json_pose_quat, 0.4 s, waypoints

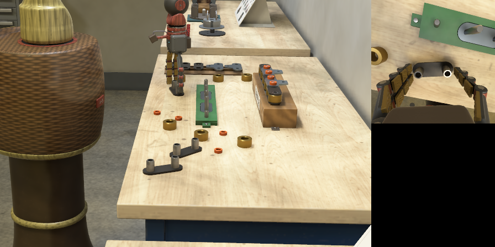R 388 241 28, 1 1 -100, 46 -89 0, 97. Base. Camera 891 -1743 623, -22 92 -34, 97 23 1
{"arm": {"position": [0.388, 0.241, 0.028], "rotation": [0.002, -0.971, -0.238, -0.004], "gripper": 0.097}, "base": [0.000, 0.000, 0.000]}

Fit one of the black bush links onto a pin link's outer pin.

{"arm": {"position": [0.388, 0.242, 0.027], "rotation": [0.002, -0.971, -0.240, -0.003], "gripper": 0.072}}
